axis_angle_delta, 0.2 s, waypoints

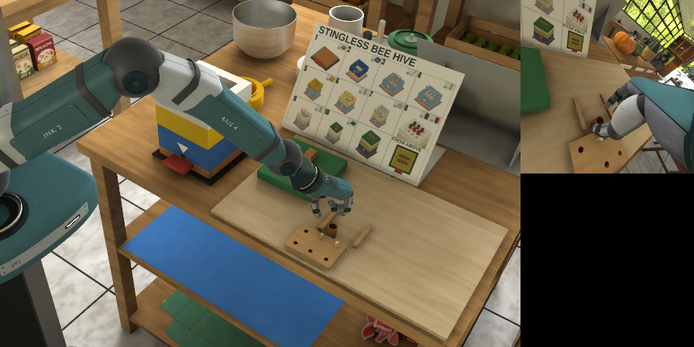R 499 530 80, -5 14 -99, 78 63 5, 24, tips 15 19 124, 15 74 126, 6 43 74. Base. Camera 904 -393 1053, -41 63 -66, 82 57 4

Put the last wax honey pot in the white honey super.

position: 1.3 -0.2 -1.1; rotation: -0.01 0.00 -1.00 1.0; thumb: 0.0 0.0 0.0; index: -0.1 0.0 0.0; middle: 0.0 0.0 -0.1
